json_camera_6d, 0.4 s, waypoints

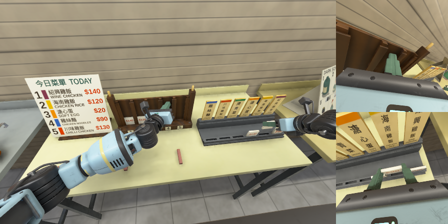R 483 53 596, -8 7 99, 99 -9 8, 51. L -1 -35 612, 36 -57 74, 89 -4 -46, 0. Base. Head -7 44. Camera 1364, 0 -72 -69
{"right": {"position": [0.483, 0.053, 0.596], "rotation": [-0.092, -0.994, 0.066, 0.993, -0.086, 0.083], "gripper": 0.051}, "left": {"position": [-0.001, -0.035, 0.612], "rotation": [-0.290, -0.818, -0.497, 0.888, -0.036, -0.458], "gripper": 0.000}, "base": [0.000, 0.000, 0.000], "head": [-0.113, 0.768]}

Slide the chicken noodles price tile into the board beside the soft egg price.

{"right": {"position": [0.348, 0.010, 0.563], "rotation": [-0.092, -0.994, 0.065, 0.993, -0.086, 0.081], "gripper": 0.040}, "left": {"position": [-0.002, -0.035, 0.612], "rotation": [-0.290, -0.818, -0.496, 0.888, -0.037, -0.458], "gripper": 0.000}, "base": [0.000, 0.000, 0.000], "head": [-0.114, 0.768]}
